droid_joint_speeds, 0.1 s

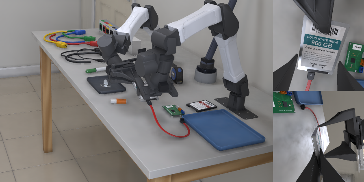R joints 38 56 60 9 38 65, 427 194 104, -10 93 -35, 2 35 94, 6. L joints -9 26 84 74 70 76, 430 258 96, -2 -35 -94, -100 7 0, 75. Camera 1059 1422 641, -41 -83 -38, -90 42 6

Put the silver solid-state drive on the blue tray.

[0.00, 0.00, 0.00, 0.00, 0.00, 0.00, 1.00, 0.04, 0.00, 0.12, -0.12, 0.00, 0.03, 0.01]
